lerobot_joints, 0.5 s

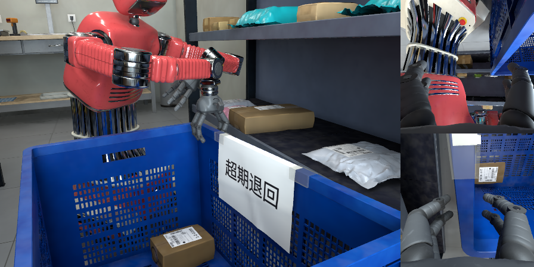R joints 116 29 -94 111 -98 86 30, 552 -68 455, -1 0 -100, -61 -79 1, 60, tips 18 -39 147, 18 38 147, -18 38 146, -18 -38 146. L joints 102 39 -78 129 116 -70 -148, 344 7 554, -58 -48 -66, 63 -78 1, 126, tips 18 82 142, 18 -82 142, -18 -82 142, -18 82 142. Torso joints 10. Camera 1031 -1088 785, -44 86 -27, 90 44 -3
{"right_j1.pos": 115.8, "right_j2.pos": 28.9, "right_j3.pos": -93.8, "right_j4.pos": 111.0, "right_j5.pos": -98.5, "right_j6.pos": 85.6, "right_j7.pos": 30.3, "right_grip.pos": 48, "right_thumb_x.pos": 18.3, "right_thumb_y.pos": -38.6, "right_thumb_z.pos": 146.9, "right_index_x.pos": 18.4, "right_index_y.pos": 37.6, "right_index_z.pos": 146.5, "right_middle_x.pos": -18.4, "right_middle_y.pos": 37.9, "right_middle_z.pos": 146.5, "right_ring_x.pos": -18.4, "right_ring_y.pos": -37.7, "right_ring_z.pos": 146.4, "left_j1.pos": 102.1, "left_j2.pos": 38.9, "left_j3.pos": -78.0, "left_j4.pos": 129.0, "left_j5.pos": 116.1, "left_j6.pos": -70.1, "left_j7.pos": -148.3, "left_grip.pos": 100, "left_thumb_x.pos": 18.4, "left_thumb_y.pos": 81.8, "left_thumb_z.pos": 141.8, "left_index_x.pos": 18.4, "left_index_y.pos": -82.1, "left_index_z.pos": 142.2, "left_middle_x.pos": -18.4, "left_middle_y.pos": -82.2, "left_middle_z.pos": 142.1, "left_ring_x.pos": -18.4, "left_ring_y.pos": 81.8, "left_ring_z.pos": 141.8, "t1.pos": 9.9}

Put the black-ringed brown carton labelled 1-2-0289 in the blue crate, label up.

{"right_j1.pos": 115.5, "right_j2.pos": 28.9, "right_j3.pos": -94.0, "right_j4.pos": 110.9, "right_j5.pos": -98.9, "right_j6.pos": 85.3, "right_j7.pos": 30.2, "right_grip.pos": 40, "right_thumb_x.pos": 18.3, "right_thumb_y.pos": -33.6, "right_thumb_z.pos": 146.9, "right_index_x.pos": 18.4, "right_index_y.pos": 32.6, "right_index_z.pos": 146.5, "right_middle_x.pos": -18.4, "right_middle_y.pos": 32.9, "right_middle_z.pos": 146.5, "right_ring_x.pos": -18.4, "right_ring_y.pos": -32.7, "right_ring_z.pos": 146.4, "left_j1.pos": 102.1, "left_j2.pos": 38.9, "left_j3.pos": -78.0, "left_j4.pos": 129.0, "left_j5.pos": 116.1, "left_j6.pos": -70.1, "left_j7.pos": -148.3, "left_grip.pos": 100, "left_thumb_x.pos": 18.4, "left_thumb_y.pos": 81.9, "left_thumb_z.pos": 141.8, "left_index_x.pos": 18.4, "left_index_y.pos": -82.1, "left_index_z.pos": 142.2, "left_middle_x.pos": -18.4, "left_middle_y.pos": -81.9, "left_middle_z.pos": 141.5, "left_ring_x.pos": -18.4, "left_ring_y.pos": 82.6, "left_ring_z.pos": 142.1, "t1.pos": 10.0}
